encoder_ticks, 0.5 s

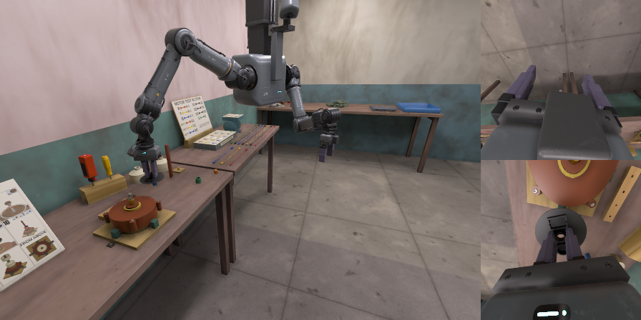R joints -1 121 -94 92 5 29 -44, 19 -756 969, 0 0 -100, -71 -70 0, 22. L joints 24 -10 -40 89 19 -115 27, 461 -44 949, 0 0 -100, 7 -100 0, 94. Torso joints 487. Base. Camera 890 -1097 1374, -65 66 -38, 72 70 -3
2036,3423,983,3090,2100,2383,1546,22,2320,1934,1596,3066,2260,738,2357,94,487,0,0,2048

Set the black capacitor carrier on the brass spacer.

2035,3324,1077,2793,1997,2577,1692,0,2320,1935,1596,3067,2260,738,2357,94,487,0,0,2048
